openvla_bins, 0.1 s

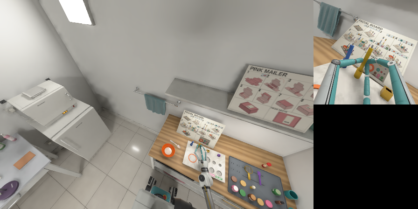R 438 422 1070, 6 -73 69, 100 9 0, 7, tips 0 -15 198, 6 6 197, -2 6 199. Base. Camera 1163, 0 -67 -74

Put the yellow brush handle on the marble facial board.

128 129 129 128 128 128 16 128 128 128 128 128 128 128 128 128 128 128 128
